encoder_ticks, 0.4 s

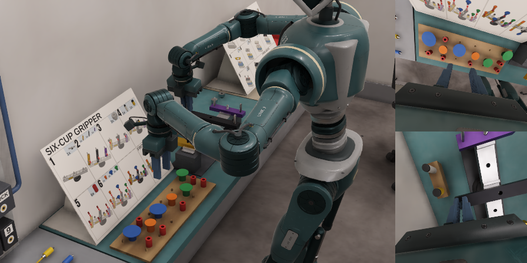R joints 84 4 -97 74 -98 93 -17, 473 0 131, -1 -21 -98, -100 4 0, 7. L joints -28 81 26 121 -98 92 -152, 324 420 171, 0 0 -100, 2 -100 0, 40. Torso joints 490. Base. Camera -351 1486 1027, 40 -76 -50, -88 -47 0
3003,2091,947,2892,938,3110,1858,7,1728,2971,2342,3421,935,3095,316,40,490,0,0,2048

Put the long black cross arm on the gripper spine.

3002,2089,948,2883,942,3111,1851,0,1728,2969,2343,3420,934,3096,314,40,490,0,0,2048
